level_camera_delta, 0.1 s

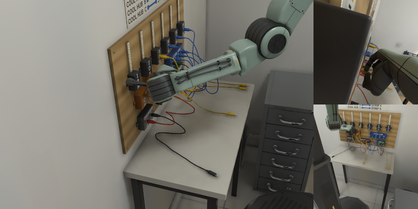R -27 583 1032, -19 83 52, 40 -42 82, 0, tips 18 46 127, 27 69 131, 8 54 75, -14 52 67. Base. Camera 780, -3 53 85, 100 6 0

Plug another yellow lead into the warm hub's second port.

R493499501500499501500t509518490i501480487m500500500r500500499 B500500500
